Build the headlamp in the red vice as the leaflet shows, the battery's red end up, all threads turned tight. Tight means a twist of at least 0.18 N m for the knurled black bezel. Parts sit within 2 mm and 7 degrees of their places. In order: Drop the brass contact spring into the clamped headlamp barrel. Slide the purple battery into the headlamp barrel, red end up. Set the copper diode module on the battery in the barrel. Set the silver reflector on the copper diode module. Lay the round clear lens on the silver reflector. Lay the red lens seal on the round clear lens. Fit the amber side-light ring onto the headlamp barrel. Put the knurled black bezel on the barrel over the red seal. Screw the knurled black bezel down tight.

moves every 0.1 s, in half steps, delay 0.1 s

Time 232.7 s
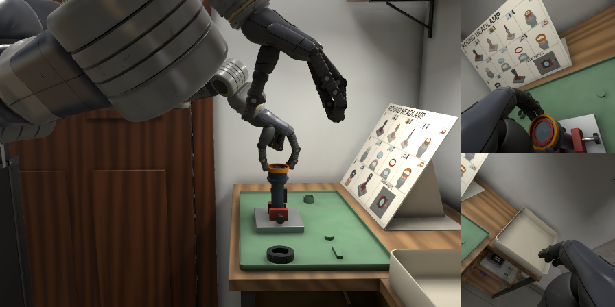C511 R519516395500600500600500499096t515488623i521606624m504606625r487607622l472604602e483496324 L526558496500600500406500466048t515485624i524422625m507422625r490457556l478458551e457517551

L498514499
L498512499t501493500i500504500m500503500
Lt500498500i500501500m500501500
Lt500501500i500499500m500499500
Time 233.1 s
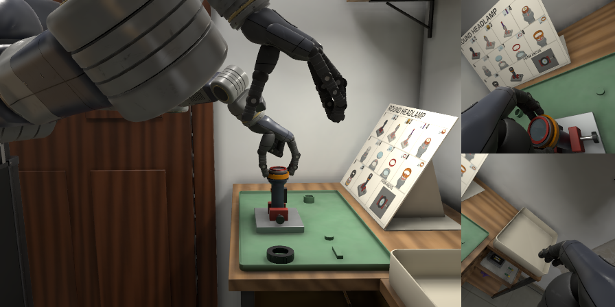C511 R519516395500600500600500499096t515488623i521606624m504606625r487607622l472604602e483496324 L526561496500600500406500466048t515485624i524422625m507422625r490457556l478458551e456519551

L497500500t500502500i500498500m500498500
Lt500503500i500496500m500497500
Lt500504500i500495500m500496500
L498498499r500501502l500501501
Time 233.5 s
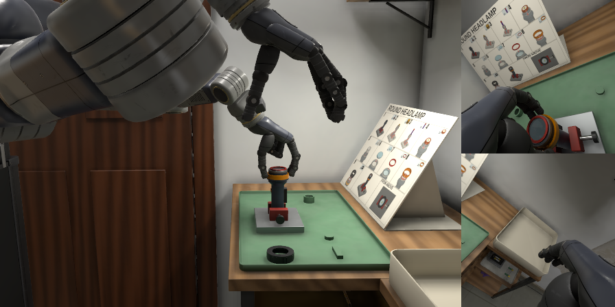C511 R519516395500600500600500499096t515488623i521606624m504606625r487607622l472604602e483496324 L526562496500600500406500466052t515487625i524420626m507420625r490457556l478458551e456519551

Lr500501504l500502504
Ll501503504
Lr500501506l501501505
hold
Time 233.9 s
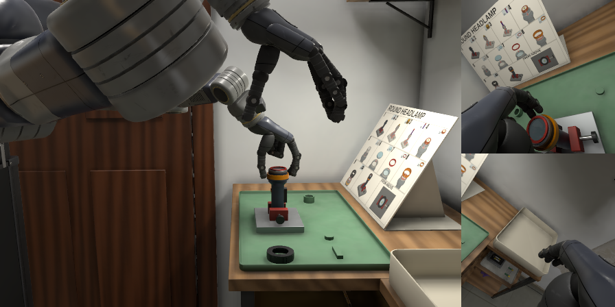C511 R519516395500600500600500499096t515488623i521606624m504606625r487607622l472604602e483496324 L526562496500600500406500466059t515490624i524416626m507417625r490459559l478460554e456519551

Lr500500504l500500502
Lr500500502l500500502
L497496500r500500502
L497484500l500500502e503488500
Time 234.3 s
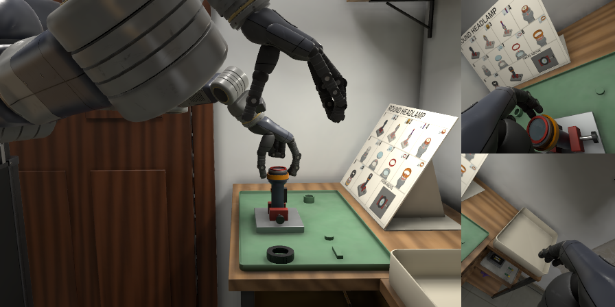C511 R519516395500600500600500499096t515488623i521606624m504606625r487607622l472604602e483496324 L526561496500600500406500466059t515490624i524416626m507417625r490459564l478461558e456519551

L497472500r500501501e503478503
L491466495
L484468494r500500501
L478482492
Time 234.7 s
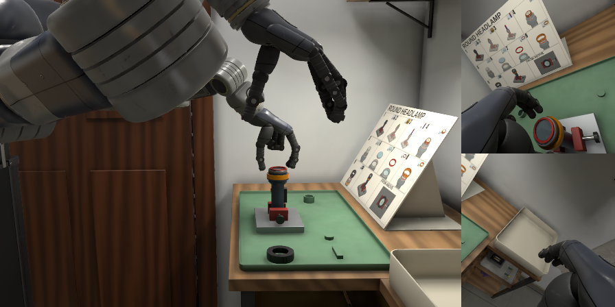C511 R519516395500600500600500499096t515488623i521606624m504606625r487607622l472604602e483496324 L525556495500600500406500466059t515490624i524416626m507417625r490460566l478461559e456516552

L475500492
L483506496
L491506498
L496504499
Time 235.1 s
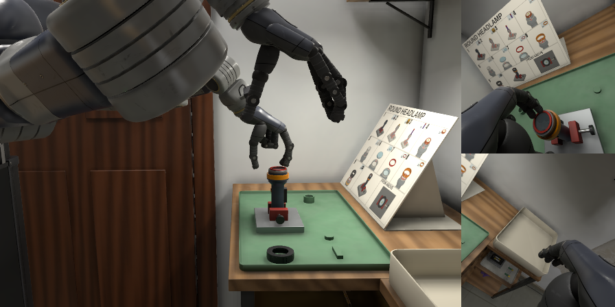C511 R519516395500600500600500499096t515488623i521606624m504606625r487607622l472604602e483496324 L521555494500600500406500466059t515490624i524416626m507417625r490460566l478461559e455516552

L497504497
Lm499499500
hold
L497496500
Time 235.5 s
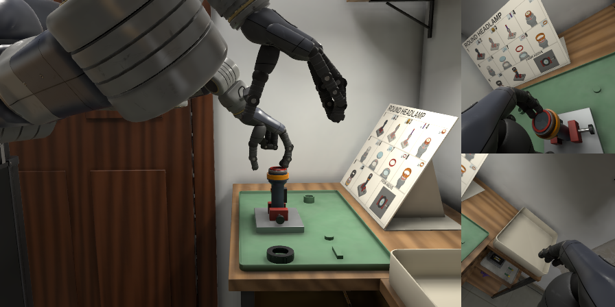C511 R519516395500600500600500499096t515488623i521606624m504606625r487607622l472604602e483496324 L521556494501600500406501466059t515490624i524416626m506417625r490460566l478461559e455516552

L497490500
L497486500
L498484499
hold
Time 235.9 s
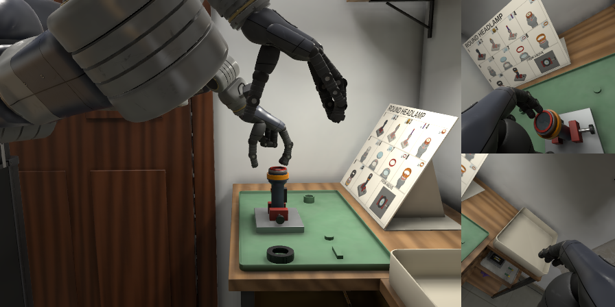C511 R519516395500600500600500499096t515488623i521606624m504606625r487607622l472604602e483496324 L521554494500600500406500466059t515490624i524416626m506416625r490460566l478461559e455516552

hold
hold
L498492477500504500500
L498488453500508500500e544482483
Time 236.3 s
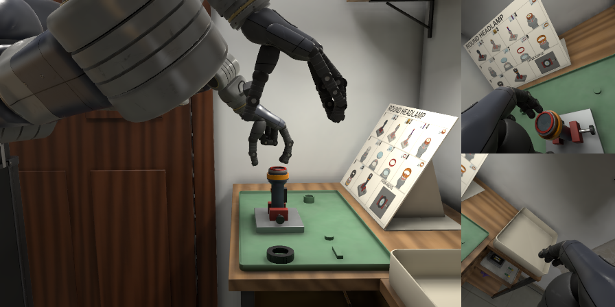C511 R519516395500600500600500499096t515488623i521606624m504606625r487607622l472604602e483496324 L521553494500600500406500466059t515490624i524416626m506416625r490460566l478461559e456515552

L500502426500514500500e565486474
L500520408500518500500e578500462
L500538402500518500500e580516456
L499550406500518500500e574524448
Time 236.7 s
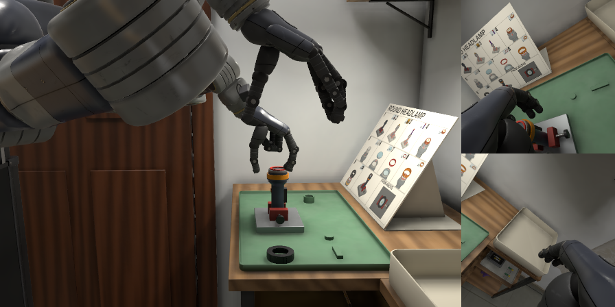C511 R519516395500600500600500499096t515488623i521606624m504606625r487607622l472604602e483496324 L522555477500600500403500477059t515490624i524416626m506416625r490460566l478461559e469513546

L498562411500520500500e566528446
L500566415498520499500e556532445
L497570421498520499500e546538447
L499568428500518500500e539540449
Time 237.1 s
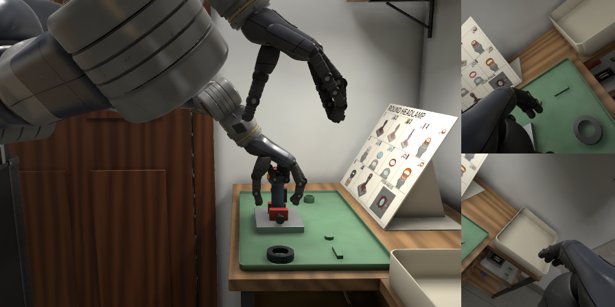C511 R519516395500600500600500499096t515488623i521606624m504606625r487607622l472604602e483496324 L522569458500600500400500491059t515490624i524416626m506416625r490460566l478461559e483519535

L497556445500514500500e527532460
L497542463498510499500e515520473
L499522483
hold
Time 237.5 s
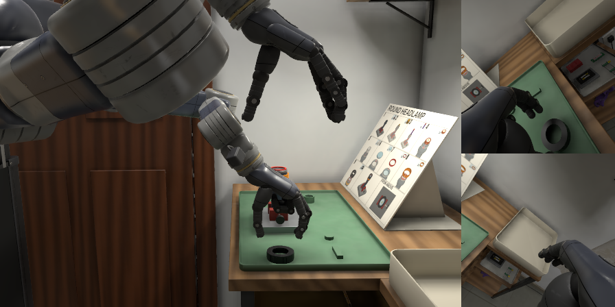C511 R519516395500600500600500499096t515488623i521606624m504606625r487607622l472604602e483496324 L522581447500600500400500501059t515490624i524416626m506416625r490460566l478461559e490525526

hold
hold
L497498500
L497506500
L500520500
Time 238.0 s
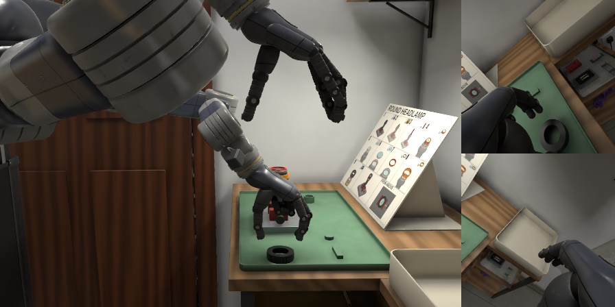C511 R519516395500600500600500499096t515488623i521606624m504606625r487607622l472604602e483496324 L522581447500600500400500501059t515490624i524416626m506416625r490460566l478461559e490526526

L500530500
L497536500
L499532502
L499522502
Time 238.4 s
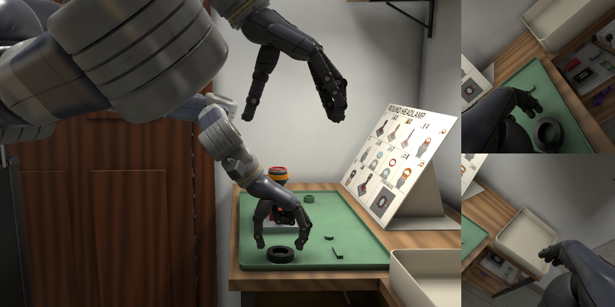C511 R519516395500600500600500499096t515488623i521606624m504606625r487607622l472604602e483496324 L522587447500600500400500501059t515490624i524416626m506416625r490460566l478461559e489529526

L497512500
hold
hold
Lt500496500i500504500m500504500
